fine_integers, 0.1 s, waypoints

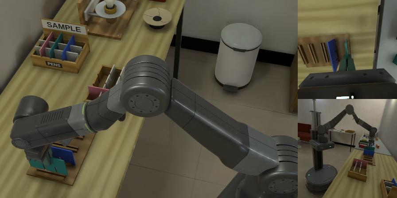R 617 340 101, 0 -1 -100, -45 89 0, 3. Base. Camera -44 632 1119, 44 -50 -75, -75 -66 1
61729,33958,10075,7223,-30525,80,305,0,0,0

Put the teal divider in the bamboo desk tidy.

61987,33120,12755,7404,-30504,57,11,-46,-38,-1
